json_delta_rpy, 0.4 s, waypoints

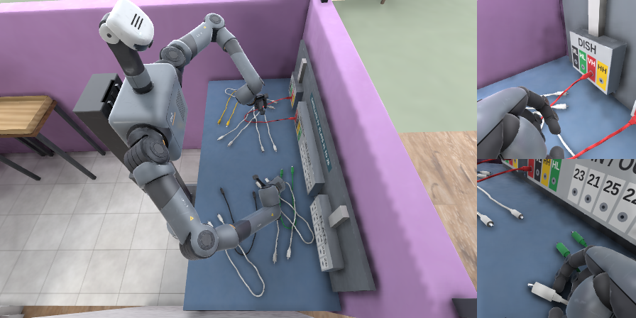R 487 -109 -1, -27 30 -91, 84 53 -8, 9, tips 17 28 107, 25 64 109, 6 44 75, -13 40 67. L 480 263 138, 39 -13 -91, -12 -99 9, 6, tips 18 -31 107, 25 -62 109, 6 -44 75, -13 -40 67. Base. Camera 368 -569 984, -3 53 -85, 100 -1 -4

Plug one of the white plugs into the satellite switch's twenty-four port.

{"right": {"position": {"x": -1.7, "y": -2.5, "z": -6.1}, "rotation": {"roll": 0.0, "pitch": 0.6, "yaw": -0.2}, "grip": 0.10, "thumb": {"thumb_x": 0.2, "thumb_y": -0.9, "thumb_z": 1.9}, "index": {"index_x": -0.2, "index_y": 0.1, "index_z": 0.4}, "middle": {"middle_x": 0.0, "middle_y": -0.4, "middle_z": -0.6}, "ring": {"ring_x": 0.0, "ring_y": -1.0, "ring_z": -1.0}}, "left": {"position": {"x": 0.9, "y": -0.8, "z": -0.5}, "rotation": {"roll": 0.0, "pitch": 0.1, "yaw": 0.0}, "thumb": {"thumb_x": -0.1, "thumb_y": -0.1, "thumb_z": 0.0}, "index": {"index_x": -0.1, "index_y": -0.1, "index_z": 0.1}, "middle": {"middle_x": 0.0, "middle_y": 0.3, "middle_z": -0.4}, "ring": {"ring_x": -0.3, "ring_y": 0.0, "ring_z": 0.1}}, "base": {"forward": -0.2, "left": 0.0, "turn_left": 0.0}}
